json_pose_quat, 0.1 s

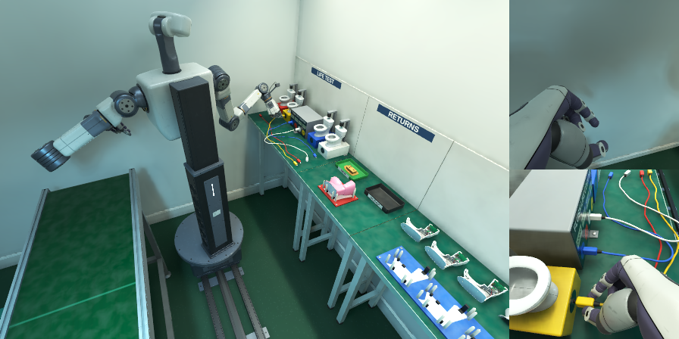R 118 -707 44, -4 -61 -79, -87 41 -26, 2, tips 15 34 124, 16 57 126, 7 45 63, -10 43 56, -22 42 51. L 400 203 124, -10 -57 -82, -98 17 0, 12, tips 15 -28 124, 15 -65 125, 6 -44 74, -10 -40 66, -22 -39 59. Base. Camera -1088 403 894, 63 -46 -63, -60 -80 -2
{"right": {"position": [0.118, -0.707, 0.044], "rotation": [0.181, 0.476, -0.819, 0.265], "gripper": 0.002, "thumb": [0.015, 0.034, 0.124], "index": [0.016, 0.057, 0.126], "middle": [0.007, 0.045, 0.063], "ring": [-0.010, 0.043, 0.056], "little": [-0.022, 0.042, 0.051]}, "left": {"position": [0.400, 0.203, 0.124], "rotation": [0.232, 0.613, -0.730, 0.193], "gripper": 0.012, "thumb": [0.015, -0.028, 0.124], "index": [0.015, -0.065, 0.125], "middle": [0.006, -0.044, 0.074], "ring": [-0.010, -0.040, 0.066], "little": [-0.022, -0.039, 0.059]}, "base": [0.000, 0.000, 0.000]}

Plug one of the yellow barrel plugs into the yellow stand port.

{"right": {"position": [0.118, -0.711, 0.043], "rotation": [0.182, 0.468, -0.825, 0.260], "gripper": 0.000, "thumb": [0.020, 0.054, 0.117], "index": [0.020, 0.037, 0.118], "middle": [0.007, 0.044, 0.063], "ring": [-0.011, 0.043, 0.056], "little": [-0.021, 0.042, 0.051]}, "left": {"position": [0.400, 0.202, 0.125], "rotation": [0.232, 0.613, -0.730, 0.192], "index": [0.014, -0.066, 0.125], "middle": [0.006, -0.044, 0.075], "ring": [-0.010, -0.041, 0.067], "little": [-0.021, -0.039, 0.060]}}
